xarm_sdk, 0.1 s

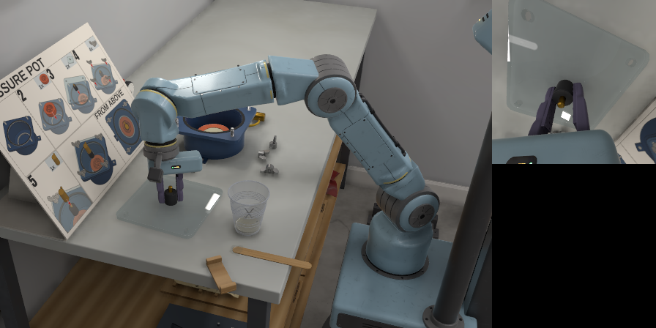R 543 301 25, -9 18 -98, 87 50 1, 25. Camera 132 1173 732, 22 -81 -55, -96 -29 3
arm.set_servo_cartesian([542.9, 301.4, 25.0, 179.7, -11.6, 119.8])
arm.set_gripper_position(297)

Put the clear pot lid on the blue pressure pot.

arm.set_servo_cartesian([542.9, 301.4, 59.0, 179.5, -11.7, 119.8])
arm.set_gripper_position(0)
